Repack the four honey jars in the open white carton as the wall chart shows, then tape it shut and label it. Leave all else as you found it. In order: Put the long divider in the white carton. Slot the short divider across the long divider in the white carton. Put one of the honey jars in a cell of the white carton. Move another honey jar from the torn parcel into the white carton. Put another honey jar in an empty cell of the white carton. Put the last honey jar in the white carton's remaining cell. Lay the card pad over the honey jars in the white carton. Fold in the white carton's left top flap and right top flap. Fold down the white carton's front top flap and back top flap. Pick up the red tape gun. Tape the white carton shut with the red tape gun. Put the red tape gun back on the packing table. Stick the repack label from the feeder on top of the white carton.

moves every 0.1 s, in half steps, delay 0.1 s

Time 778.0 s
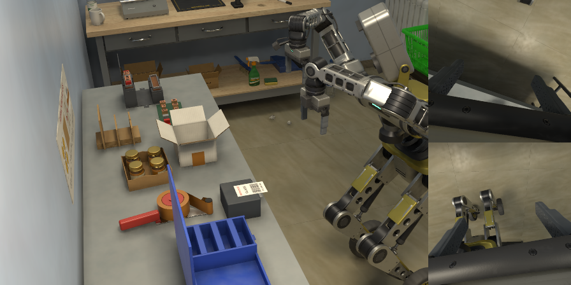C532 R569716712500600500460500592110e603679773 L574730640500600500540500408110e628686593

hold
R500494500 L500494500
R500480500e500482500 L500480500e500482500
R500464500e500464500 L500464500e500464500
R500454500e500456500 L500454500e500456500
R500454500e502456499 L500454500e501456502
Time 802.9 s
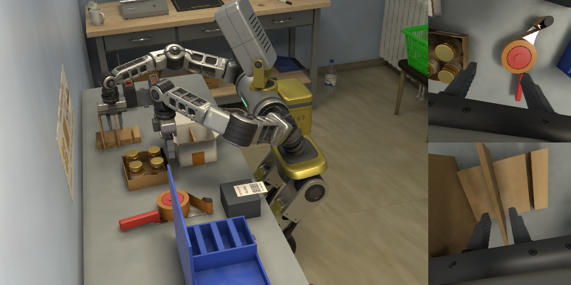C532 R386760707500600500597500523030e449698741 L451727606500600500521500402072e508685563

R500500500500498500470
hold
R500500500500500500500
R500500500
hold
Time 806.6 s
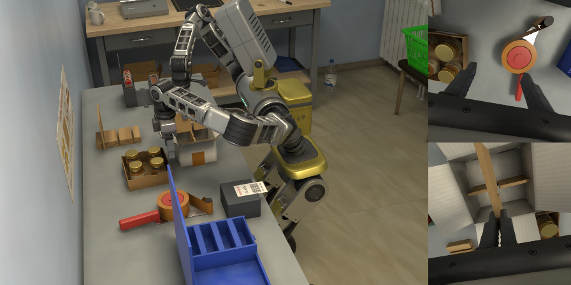C532 R460734675500600500522500402005e476659743 L451727606500600500521500402072e508685563

R500522500
R500520500
R500520500
R500520500
R500520500
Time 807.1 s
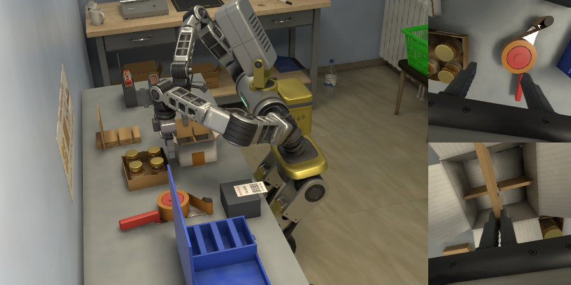C532 R460741675500600500522500402005e474661741 L451727606500600500521500402072e508685563

R500520500
R500520500
R500520500
R500520500
R500522500
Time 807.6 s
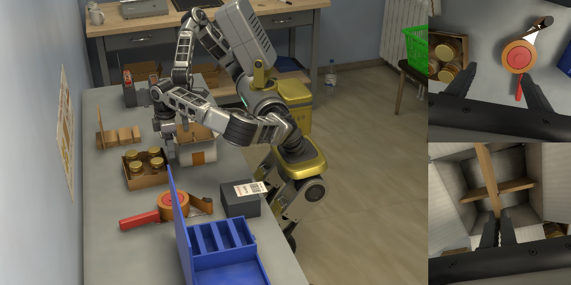C532 R460747675500600500522500402005e472662740 L451727606500600500521500402072e508685563

R500522500
R500524500
R500528500
R498532501e495502487
R500534500
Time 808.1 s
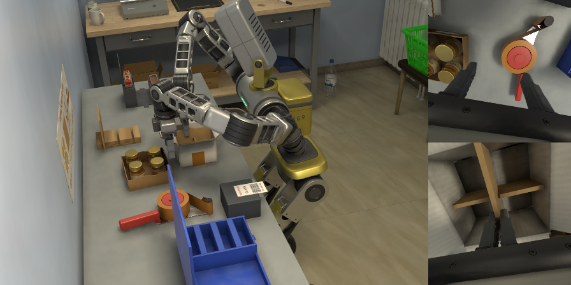C532 R460753675500600500522500402005e470663738 L451727606500600500521500402072e508685563

R500532500
R500526500
R500516500
R500510500
hold
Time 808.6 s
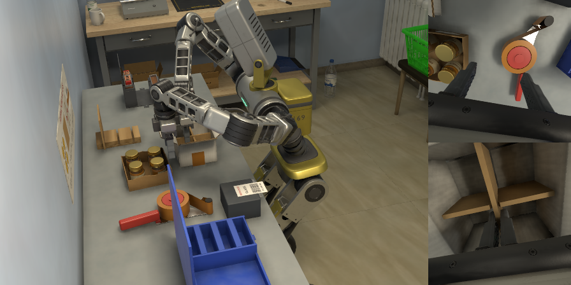C532 R460760675500600500522500402005e468665734 L451727606500600500521500402072e508685563

hold
R500500500500500500519
hold
hold
hold
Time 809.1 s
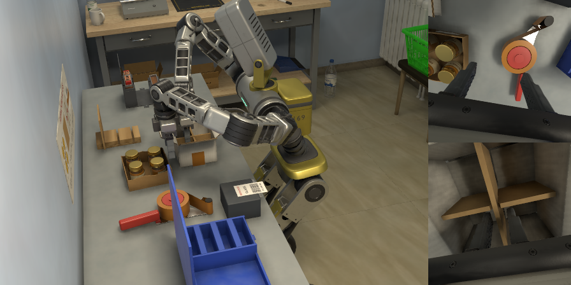C532 R460760675500600500522500402024e468665734 L451727606500600500521500402072e508685563

hold
R500490500
R500478500
R500460500
R500446500
R496430500498498501500
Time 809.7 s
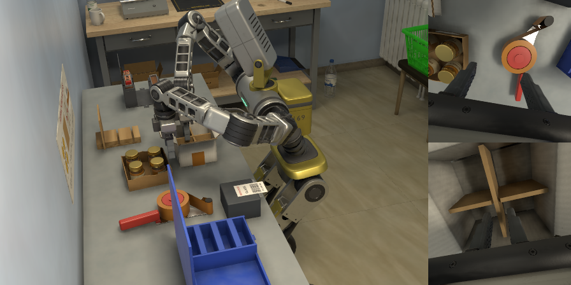C532 R460752675500600500522500402024e471663738 L451727606500600500521500402072e508685563

R487424505500494500540
R461436516501480502540
R433458528500462504539
R412474535500450504500
R399482540500444504500e475534528
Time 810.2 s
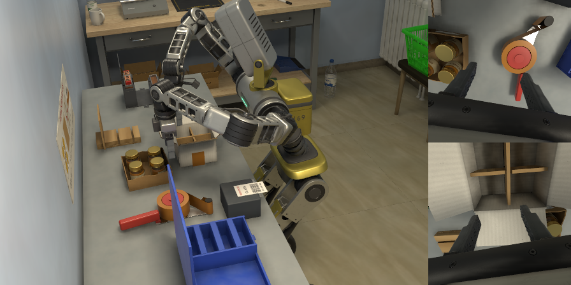C532 R446737681498600499546501411065e470666748 L451727606500600500521500402072e508685563

R395488542503442505500
R393492543504442507500
R392494542504440507500
R392494542504440507500
R393494543504442507500
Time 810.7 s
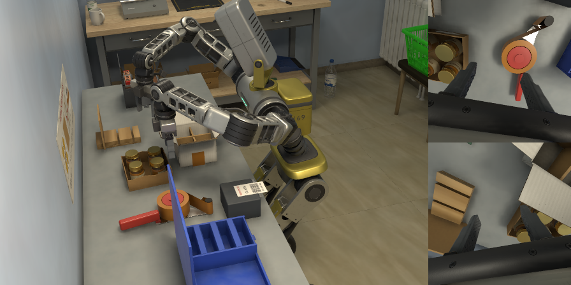C532 R416734693493600500586506449065e463676751 L451727606500600500521500402072e508685563

R395494542504440507500e475530485
R394496541504440507500e473528474
R393494539504442507500
R399494538504444507500
R409496534504448507500
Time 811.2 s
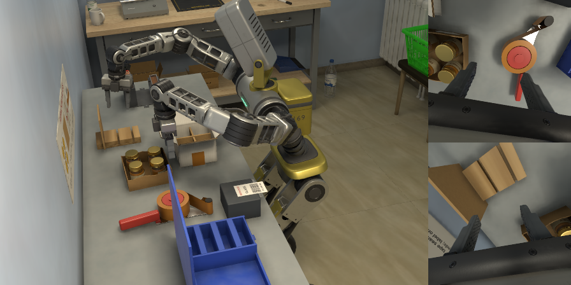C532 R390733703489599498599511497065e456684746 L451726606500600500521500402072e508685563

R431496524503462505500
R456496512503476505500
R477498504502486503500
hold
hold
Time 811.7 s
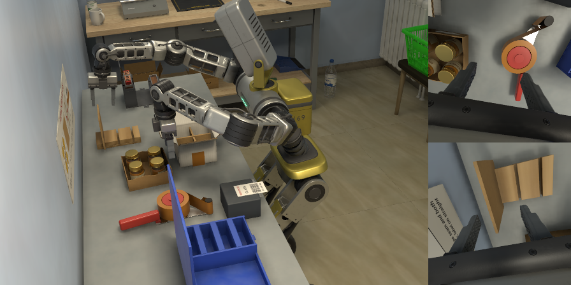C532 R377732709487599497596514523065e451691734 L451727606500600500521500402072e508685563

hold
R497520499
R493542500
R492554498
R494550497
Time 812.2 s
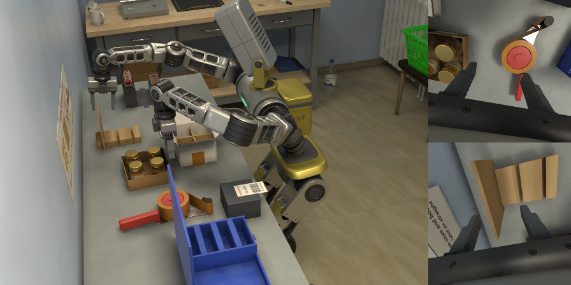C532 R376738708487599497596514523065e450693735 L451727606500600500521500402072e508685563

R495538499500498500500
R496524500
hold
R500502500
hold
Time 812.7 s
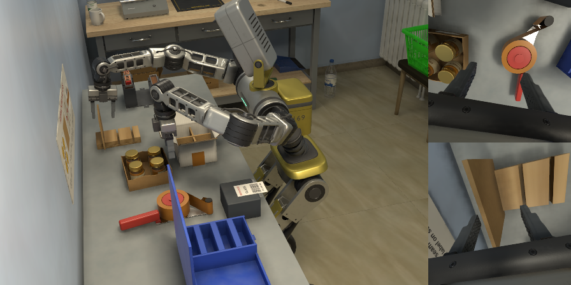C532 R375746708487599497596514524065e449697736 L451727606500600500521500402072e508685563

R500500500500500500460
R500500500500500500460
R500500500500500500460
R500500500500500500473
hold
hold
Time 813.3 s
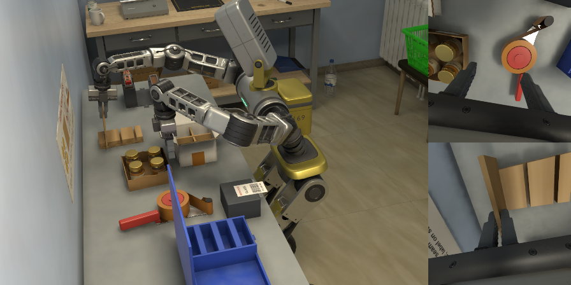C532 R375746708487599497596514524007e449697736 L451727606500600500521500402072e508685563

hold
hold
R500490500
R503474501
R507452500499500505500
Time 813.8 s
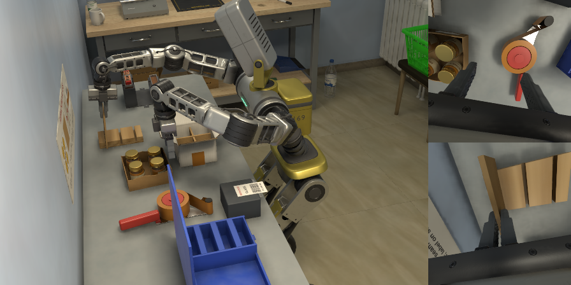C532 R375745708488599497596512524006e449697735 L451727606500600500521500402072e508685563

R517438506499500505500
R530446512499500510500
R542464517496502514500e539456584
R548472519495502515500
R556470521495500519500
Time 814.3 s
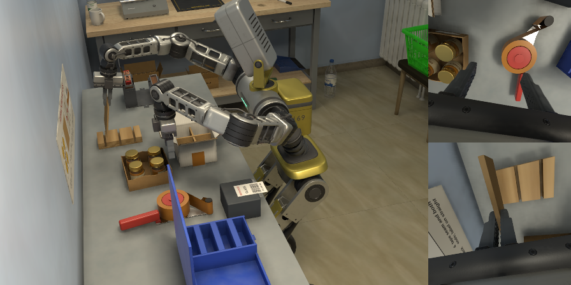C532 R381732711479598496595521523005e455687748 L451727606500600500521500402072e508685563

R570466524495500524500
R581460527493500527500
R587456530492500530500
R593454532492500530500
R594454534495500531500
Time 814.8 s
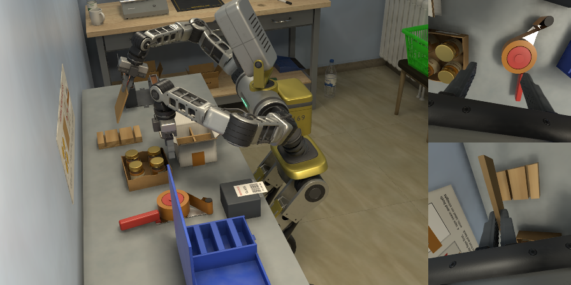C532 R401722718455589490587546520005e474683776 L451727606500600500521500402072e508685563

R594452534495500531500
R594452534493500532500e563570565
R592452535493500532500e552582553
R587454535494500529500e545576538
R578460531496500525500e541560527
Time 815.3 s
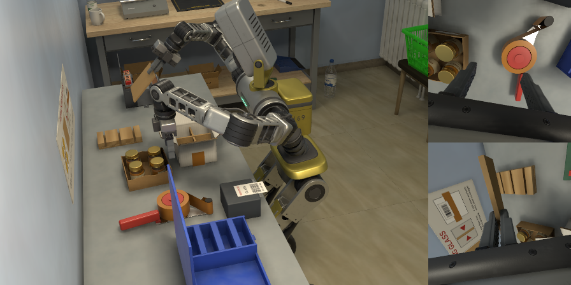C532 R427708727430569484568572515005e493700795 L451726606500600500521500402072e508685563

R557470522497500518500e527540514
R533482513499502510500
hold
R503498501
R500500500
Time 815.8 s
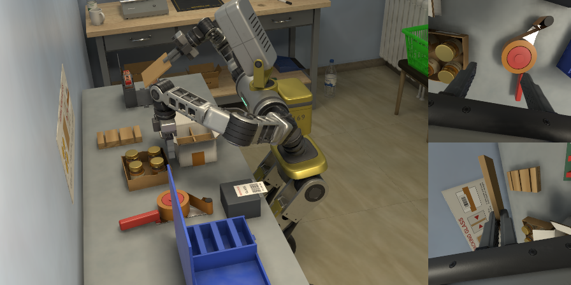C532 R440701732420557483556582512005e500710800 L451727606500600500521500402072e508684563

hold
L497500502500498500500
L484506512500492500500
L468514525500482500500
L446524546500468500500
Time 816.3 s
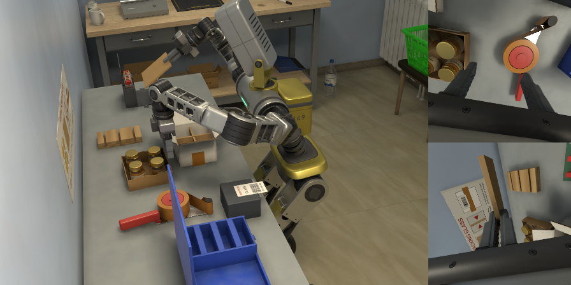C532 R440701732420558483556582512005e500709800 L449727608500600500525500403072e506684564

L426532559500458500500
L415538568500452500500
L412538572500448500500
L412538572500448500500
L418536566499452503500
